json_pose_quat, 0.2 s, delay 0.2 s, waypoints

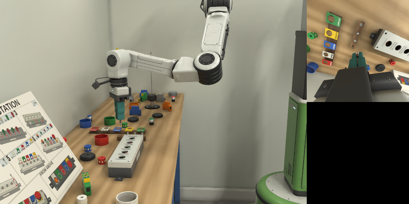R 719 238 108, 0 0 -100, -53 85 0, 7. Base. Camera 435 1451 459, 12 -97 -23, -99 -12 -3
{"arm": {"position": [0.719, 0.238, 0.108], "rotation": [0.002, -0.275, 0.961, 0.002], "gripper": 0.007}, "base": [0.000, 0.000, 0.000]}

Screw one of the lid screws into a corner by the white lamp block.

{"arm": {"position": [0.698, 0.310, 0.131], "rotation": [-0.001, -0.571, 0.821, 0.000], "gripper": 0.000}, "base": [0.000, 0.001, 0.000]}
